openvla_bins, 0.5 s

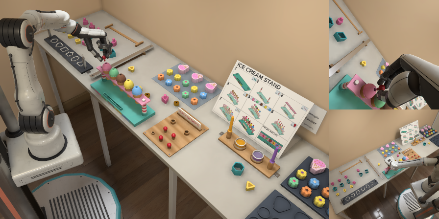R -326 -285 1691, 31 81 50, 74 -53 41, 12, tips 21 48 177, 34 81 179, 9 82 178, -14 59 84, -31 57 77. Base. Camera 1204, 0 -71 -70

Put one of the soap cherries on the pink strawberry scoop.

133 133 131 139 125 132 0 128 128 128 128 128 128 128 128 128 128 128 128 128 128 128 128 128 128
